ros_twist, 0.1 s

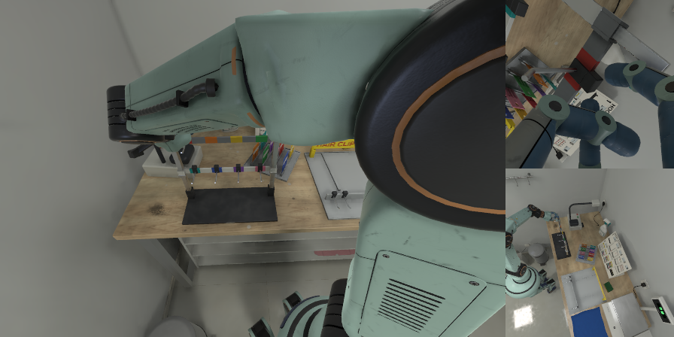R 524 107 315, 68 -31 -66, 60 -28 75, 34, tips 0 29 102, 20 11 146, -19 11 147. Base. Camera 43 167 626, 60 -37 -71, -52 -85 0

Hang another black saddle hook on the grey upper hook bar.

twist: {linear: {x: -0.057, y: -0.001, z: 0.041}, angular: {x: 0.05, y: 0.07, z: 0.00}}
gripper: {position: 0.034}
thumb: {thumb_x: 0.000, thumb_y: 0.000, thumb_z: 0.000}
index: {index_x: 0.000, index_y: 0.000, index_z: 0.000}
middle: {middle_x: 0.000, middle_y: 0.000, middle_z: 0.000}
cmd_vel: {linear: {x: 0.000, y: 0.000}, angular: {z: 0.00}}
